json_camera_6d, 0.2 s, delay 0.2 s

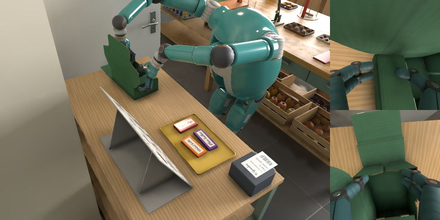R -228 -257 1517, -1 74 67, 86 -34 39, 73, tips 0 -45 145, 12 45 146, -12 45 147. L -138 -124 1388, -61 63 47, -43 -77 47, 43, tips 0 31 129, 12 -30 131, -12 -30 131. Base. Camera 888, 2 -76 -65
{"right": {"position": [-0.228, -0.257, 1.517], "rotation": [-0.516, -0.577, 0.633, 0.857, -0.337, 0.390], "gripper": 0.073, "thumb": [0.000, -0.045, 0.145], "index": [0.012, 0.045, 0.146], "middle": [-0.012, 0.045, 0.147]}, "left": {"position": [-0.138, -0.124, 1.388], "rotation": [-0.660, -0.086, -0.747, -0.433, -0.769, 0.471], "gripper": 0.043, "thumb": [0.000, 0.031, 0.129], "index": [0.012, -0.030, 0.131], "middle": [-0.012, -0.030, 0.131]}, "base": [0.000, 0.000, 0.000]}

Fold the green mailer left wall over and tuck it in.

{"right": {"position": [-0.227, -0.252, 1.524], "rotation": [-0.516, -0.576, 0.633, 0.856, -0.352, 0.378], "gripper": 0.074, "thumb": [0.000, -0.046, 0.145], "index": [0.012, 0.045, 0.146], "middle": [-0.012, 0.045, 0.147]}, "left": {"position": [-0.137, -0.114, 1.400], "rotation": [-0.649, -0.097, -0.754, -0.585, -0.570, 0.577], "gripper": 0.044, "thumb": [0.000, 0.032, 0.130], "index": [0.012, -0.030, 0.131], "middle": [-0.012, -0.030, 0.131]}, "base": [0.000, 0.000, 0.000]}
